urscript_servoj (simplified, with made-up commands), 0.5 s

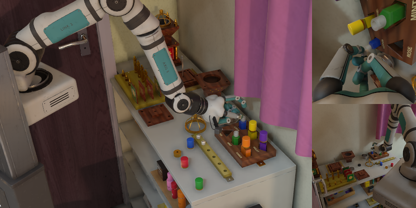R joints 46 57 107 -25 -44 -100, 579 -440 93, 77 -39 -50, 29 92 -27, 13, tips 0 -12 145, -22 7 87, -9 -14 111, -9 13 147, -39 -13 146. Torso joints 766. Base. Camera -594 -1286 1115, 57 61 -55, 69 -72 -8
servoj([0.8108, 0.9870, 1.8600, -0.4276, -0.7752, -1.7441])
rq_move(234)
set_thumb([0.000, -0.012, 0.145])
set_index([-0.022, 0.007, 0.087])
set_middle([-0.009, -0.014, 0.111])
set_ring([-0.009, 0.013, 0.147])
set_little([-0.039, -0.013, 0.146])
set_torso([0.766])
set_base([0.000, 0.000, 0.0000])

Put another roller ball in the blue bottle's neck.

servoj([0.7318, 0.9974, 1.8258, -0.1855, -0.7301, -1.8188])
rq_move(255)
set_thumb([0.000, -0.007, 0.143])
set_index([-0.020, 0.007, 0.093])
set_middle([-0.012, -0.016, 0.105])
set_ring([-0.006, 0.007, 0.144])
set_base([0.000, 0.000, 0.0001])
